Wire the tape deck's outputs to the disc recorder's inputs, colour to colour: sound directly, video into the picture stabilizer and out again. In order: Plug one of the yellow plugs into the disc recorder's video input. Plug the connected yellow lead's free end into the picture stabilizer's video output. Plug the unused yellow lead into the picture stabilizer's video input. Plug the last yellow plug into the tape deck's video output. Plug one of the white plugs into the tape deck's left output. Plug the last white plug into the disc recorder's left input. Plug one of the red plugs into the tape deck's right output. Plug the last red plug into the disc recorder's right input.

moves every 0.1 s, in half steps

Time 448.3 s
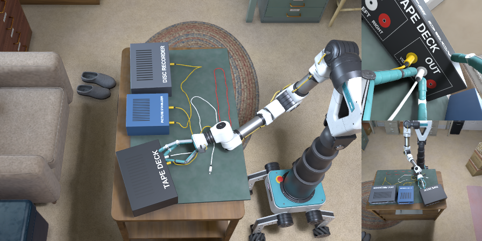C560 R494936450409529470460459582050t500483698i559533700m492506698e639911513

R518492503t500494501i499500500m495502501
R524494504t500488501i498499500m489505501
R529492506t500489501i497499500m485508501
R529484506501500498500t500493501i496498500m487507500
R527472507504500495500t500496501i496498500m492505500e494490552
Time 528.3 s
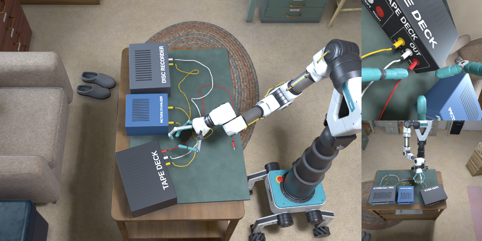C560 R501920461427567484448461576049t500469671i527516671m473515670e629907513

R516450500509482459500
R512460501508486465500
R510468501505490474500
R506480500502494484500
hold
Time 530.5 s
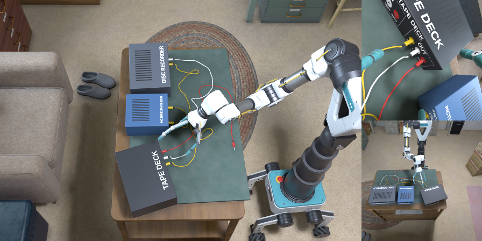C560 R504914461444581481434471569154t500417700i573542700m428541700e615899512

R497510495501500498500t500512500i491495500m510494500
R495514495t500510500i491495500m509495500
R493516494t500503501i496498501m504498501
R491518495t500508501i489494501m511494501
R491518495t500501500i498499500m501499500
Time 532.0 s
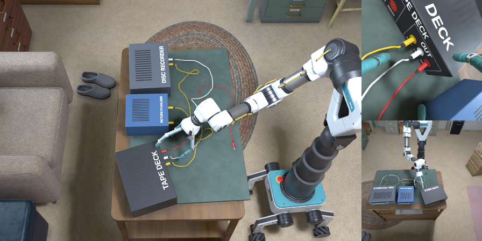C560 R498927459446582482434471569129t500429700i562536700m438536699e614898510

R499518496
R501516498
R502512499
R502508499t500506500i496498500m505497500
R502504499t500511500i491495500m510494500
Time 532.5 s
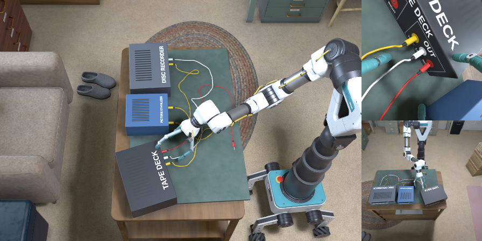C560 R498930459445582482434471569123t500433700i560535700m441534699e615899510

R502502501t500512500i490494500m511494500
R502502501t500512500i501501500m511494500
R502504501t500512500i502501500m511494500
R502504501t500512500m511494500
Rt500512500m510494500
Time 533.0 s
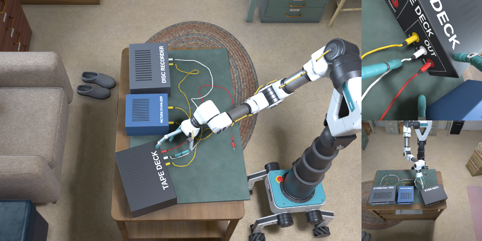C560 R498930459445582482434471569097t500453700i562535699m460524699e615899510

R502502501500500500500t500512500m510494500
Rt500512500m510494500
Rt500512500m510494500
R501500498500500500500t500512500m510494500
Rt500512500i498500501m510494500
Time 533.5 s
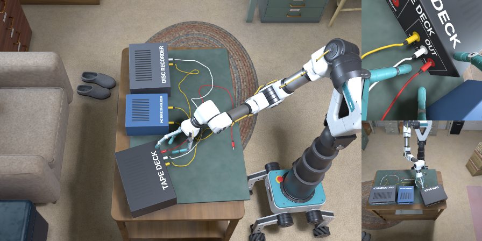C560 R498931459445581482434471569072t500474700i563535699m476514699e616899511

R501500498499500502500t500505500m509494500
Rt500505500m504498500
Rt500502500i497499501
R501500498499500502500t500506498i490495501m505498498
Rt500506498i488494501m507496497
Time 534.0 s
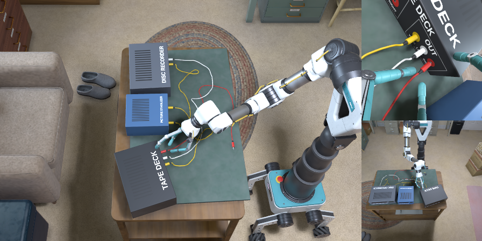C560 R498931459444581481434470569061t500481699i563535699m482510699e616900511

R502502499499500502500t500506498i488494501m507496498
Ri488494501m504497499
R502502499499500502500t500503500i488494501m503498500
R502502499
R502504499499500502500t500501500
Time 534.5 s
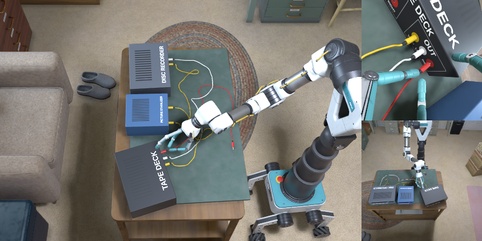C560 R497931459442579480435469569048t500488697i560534699m491505697e617900511

hold
R504504501499502502500
R504504501499502502500
hold
R502504501499500502500
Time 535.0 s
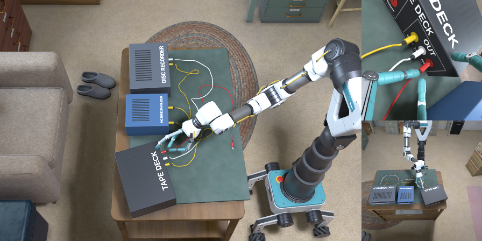C560 R497931459440578480436469570048t500488697i561533699m491505697e618901512

R502504501499500502500
R502506501499500504500
hold
R502506501499500504500
hold
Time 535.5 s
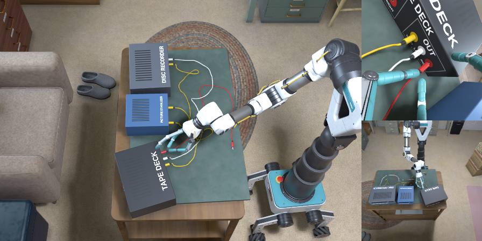C560 R497932458438576479436467570048t500488697i561533699m491505697e620902512

R502506501499500504500
hold
R502506499499502504500
R502506499499502504500
hold
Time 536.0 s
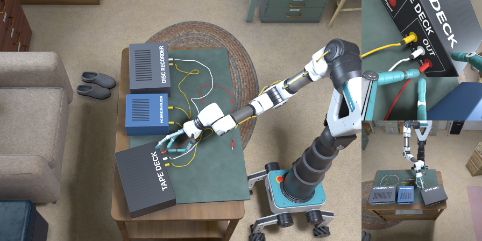C560 R496932458435573479438466570048t500488697i561532699m491505697e622903513

hold
hold
hold
R504502501
hold
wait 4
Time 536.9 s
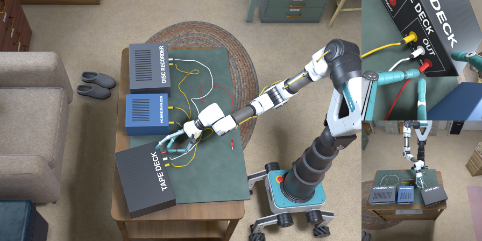C560 R496932458435573478438466571048t500488697i561532699m491505697e622903513

hold
hold
hold
hold
hold
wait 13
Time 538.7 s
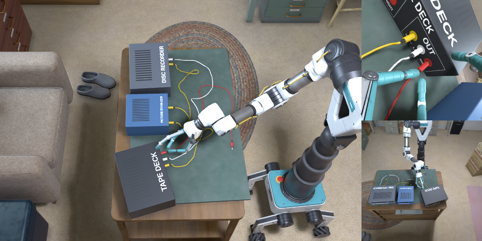C560 R496932458435573478438466570048t500488697i562532699m491505697e622903513

hold
hold
hold
hold
hold
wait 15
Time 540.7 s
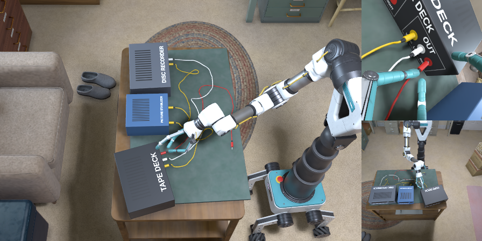C560 R496932458435573478438466570048t500488697i562532699m491505697e622903513

hold
hold
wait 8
R500502500499500502500t500499500m499500500
R497502497498502508500t500488503i490498501m489506503
R494506492496502514500t500463504i495501500m468519504
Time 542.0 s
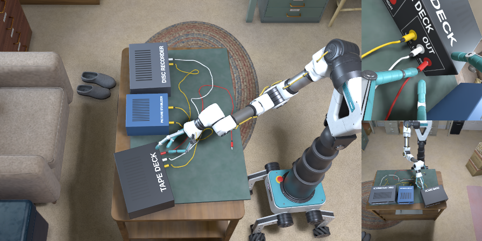C560 R496932458433571478439464571059t500480699i561531700m484509699e623904513

R491510489493502519500t500449502i499503500m454527502
R487514486492502523500t500458499i501504500m462522499
R484514483491502526500t500479498i501503500
R486512484491502525500i500502500m493504499
R490508485494502521500e521510491
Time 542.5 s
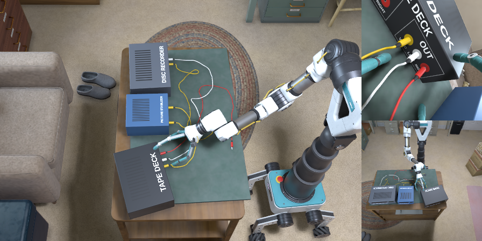C560 R492935456423559475446460574128t500430700i561536699m439535699e629907511

R495504488496502514500
Ri500499500
R501498496499500504500
Rt500503500i497498500m503498500
Rt500505500i495497500m504497500
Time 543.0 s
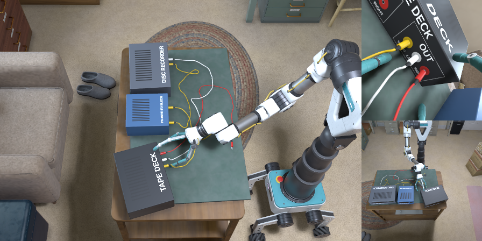C560 R491935454420555475448458575125t500431700i560535699m441534699e631907510

Rt500505500i495497500m505497500
Rt500505500i499499500m505497500
Rt500505500m505498500
Rt500505500m505498500
Rt500505500m505497500
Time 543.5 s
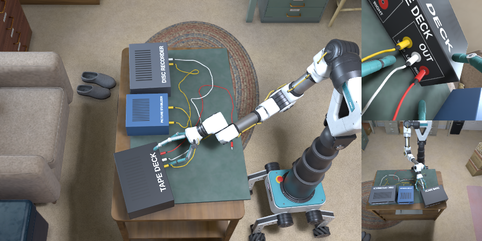C560 R491935455420555475448458575113t500440700i560534699m448530699e631907511

Rt500505500m504497500
Rt500505500m504497500
Rt500505500m505497500
Rt500505500
Rt500505500m505498500
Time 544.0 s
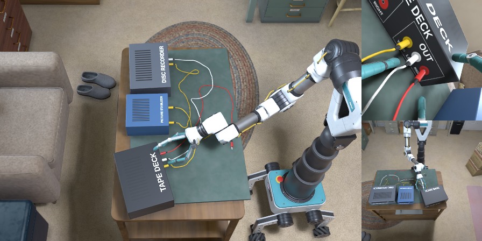C560 R491935455420555475448458574102t500448700i560534699m455526699e631907511

Rt500505500m504498500
Rt500505500m504497500
Rt500505500m504497500
Rt500505500m504497500
Rt500505500m504498500
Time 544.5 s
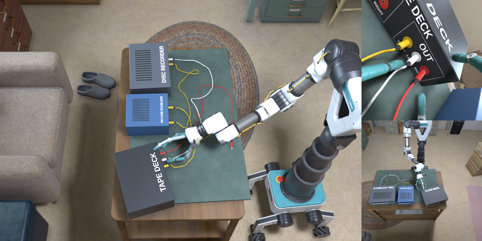C560 R491935454420555475448458574092t500456700i560534699m462522699e631907511

Rt500505500m504498500
Rt500505500m504498500
Rt500505500m504498500
Rt500505500m504498500
Rt500505500m504498500
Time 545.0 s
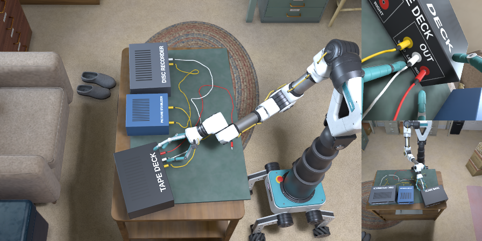C560 R491935454420555475448458575084t500461700i560535699m468519699e631907511

Rt500506500m504498500
Rm504498500
Rt500506499m504497500
Rt500506499m504497500
Rm504497500
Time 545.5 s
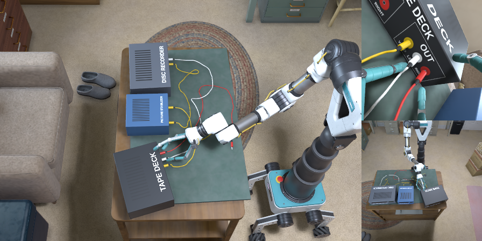C560 R491935454420555475448458575077t500465700i560535699m474515699e631908511

Rt500501500m504498500
Rm504498500
Rm504498500
Rm504498500
Rm504498500
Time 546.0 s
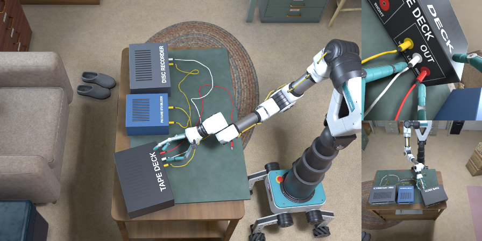C560 R491935454420555475448458575073t500464700i560535699m480511699e631907511

Rm504498500
Rm504498500
Rm504498500
Rm504498500
Rm504497500
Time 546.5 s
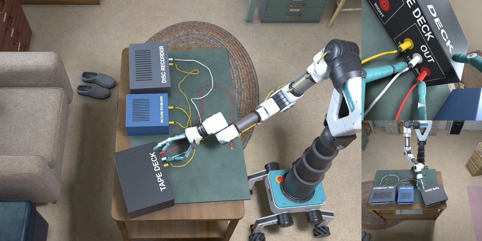C560 R491935455420555475448458575069t500464700i560535699m485509700e631907511

Rt500504499i495496501m503498499
Rt500510498i487492501m509495496
Rt500515497i480488501m516491494
Rt500515496i478487500m516491493
Rt500516497i477486500m516490494
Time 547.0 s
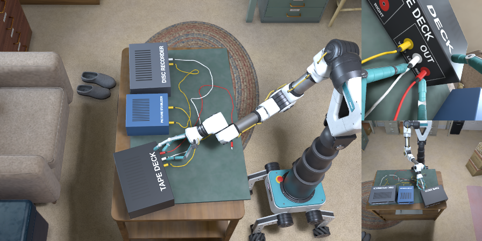C560 R491935455420554475448458575060t500469699i557534699m491506698e631908511

Rt500515497
Ri477486500
Rt500514497i476486500m515490494
hold
hold
hold
hold
Ri476486499
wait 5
R501498498
R501500498
R501502498
R501504498
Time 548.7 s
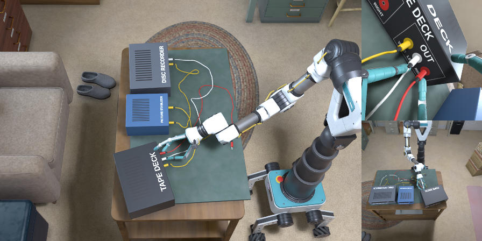C560 R491935455419554475449457574058t500470699i558533699m491506698e631908510

hold
Rt500514497m515490494
R502504499
hold
R502504499t500514497i475486500
